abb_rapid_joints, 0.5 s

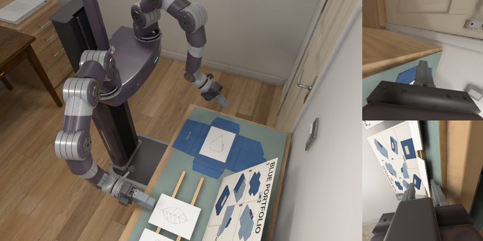R joints 73 82 21 88 -71 -83 79, 363 -468 46, 98 -1 -19, -19 0 -98, 44. L joints -19 43 49 95 17 -59 -88, 488 97 72, 79 -1 -62, 62 -2 79, 0. Torso joints 847. Base. Camera 624 -752 1012, -25 57 -79, 93 38 -2
T_ROB_R: MoveAbsJ [73.1,82.2,20.6,88.3,-70.5,-82.6,79.3], vmax, fine, tool0;
T_ROB_R: g_MoveTo 43.6;
T_ROB_L: MoveAbsJ [-19.1,43.4,49.2,94.7,16.8,-58.8,-87.7], vmax, fine, tool0;
T_ROB_L: g_MoveTo 0.0;
Set_torso [846.5];
Set_base [0.0,0.0,0.0];

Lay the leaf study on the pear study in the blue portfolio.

T_ROB_R: MoveAbsJ [67.9,82.8,19.8,86.6,-65.7,-82.7,81.4], vmax, fine, tool0;
T_ROB_R: g_MoveTo 2.9;
Set_base [0.0,-0.1,0.0];
